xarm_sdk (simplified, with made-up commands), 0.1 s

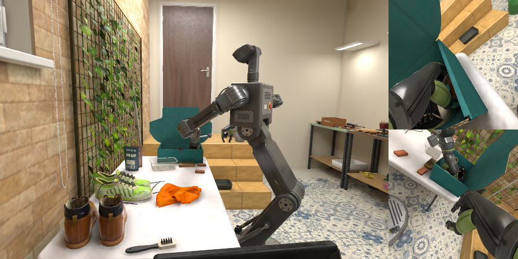R 301 -294 136, -5 8 -100, 82 58 0, 14, tips 15 26 124, 15 68 125, 6 43 74, -10 40 66, -22 39 60. L 447 -93 34, 0 1 -100, -54 84 1, 62, tips 15 -11 124, 23 -96 127, 6 -81 125, -10 -43 56, -22 -42 51. Base. Camera -436 1381 467, 52 -84 -13, -85 -53 2
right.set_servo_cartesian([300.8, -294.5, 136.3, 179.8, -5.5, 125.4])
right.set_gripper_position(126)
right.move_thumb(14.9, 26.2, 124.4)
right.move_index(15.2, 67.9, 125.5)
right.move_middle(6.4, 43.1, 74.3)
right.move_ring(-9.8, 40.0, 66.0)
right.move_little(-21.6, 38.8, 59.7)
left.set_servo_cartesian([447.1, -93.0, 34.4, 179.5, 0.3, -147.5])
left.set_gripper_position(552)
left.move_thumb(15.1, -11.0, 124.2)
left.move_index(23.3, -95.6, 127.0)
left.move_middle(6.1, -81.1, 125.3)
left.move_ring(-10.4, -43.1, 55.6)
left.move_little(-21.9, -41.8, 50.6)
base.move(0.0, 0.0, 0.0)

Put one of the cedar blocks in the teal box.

right.set_servo_cartesian([300.8, -294.8, 136.0, 179.8, -5.5, 125.4])
right.set_gripper_position(124)
right.move_thumb(15.0, 25.8, 124.3)
right.move_index(15.1, 67.5, 125.4)
right.move_middle(6.3, 43.2, 74.5)
right.move_ring(-9.8, 39.9, 66.0)
right.move_little(-21.1, 38.9, 59.2)
left.set_servo_cartesian([446.6, -92.8, 18.6, 179.6, 0.4, -147.5])
left.set_gripper_position(420)
left.move_thumb(14.7, -16.0, 124.3)
left.move_middle(6.1, -76.6, 124.8)
left.move_ring(-10.6, -43.4, 55.4)
left.move_little(-21.5, -41.8, 50.5)
base.move(0.1, -0.1, 0.0)
